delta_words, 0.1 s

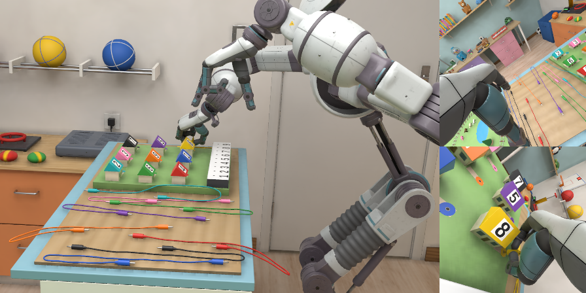R -77 629 2151, 9 88 46, -98 1 18, 0, tips 25 43 133, 27 70 136, 9 56 80. L 20 302 1415, 0 100 0, 99 0 -10, 83, tips 21 14 152, 22 -125 154, 8 -55 93. Base. Camera 688, 1 28 96, 100 -5 0

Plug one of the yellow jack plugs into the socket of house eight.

R left 1 near 6 open 1t500504498i501496498m500500500 L right 0 close 1t500500500i500496498m500500500
